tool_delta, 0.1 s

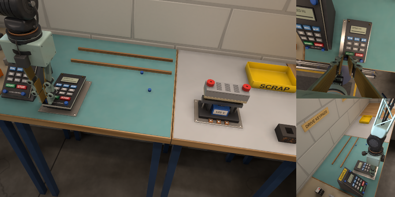R -324 601 602, 0 100 0, 99 0 -12, 21. Camera 669, 5 70 71, 100 -6 0

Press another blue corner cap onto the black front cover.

R500500500500500500506
